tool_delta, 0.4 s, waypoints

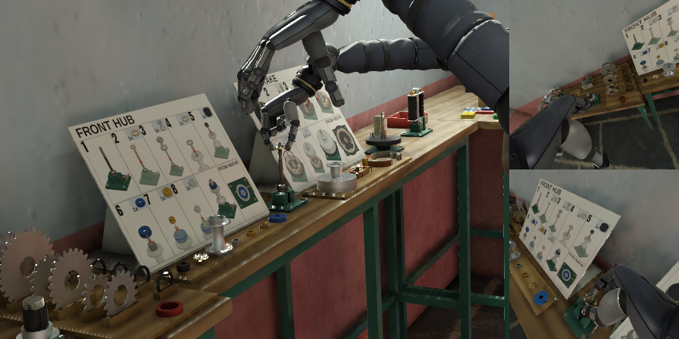R 28 362 1843, -5 93 -37, -99 0 14, 12, tips 16 27 124, 16 63 125, 7 45 63, -10 43 56, -22 42 51. L 41 163 1134, 0 100 0, 99 0 -13, 96, tips 15 12 123, 21 -106 124, 4 -106 125, -13 -107 122, -28 -104 102. Base. Camera 1353, -2 22 98, 100 7 0

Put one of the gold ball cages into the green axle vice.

R478500554500500500488t501511497i501487496m500500500r500500500l500500500 L500500500 B500500500
